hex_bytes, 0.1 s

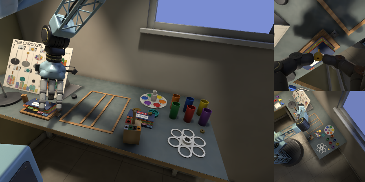R -382 382 579, -20 97 -14, 47 -3 -88, 16, tips 0 -24 157, 30 111 168, 0 16 160, -30 116 164. Camera 1268, 4 48 88, 100 -9 0

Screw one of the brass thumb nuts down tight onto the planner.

7CE80D8497E67F97B4FD0800800800800800800800800800800800800
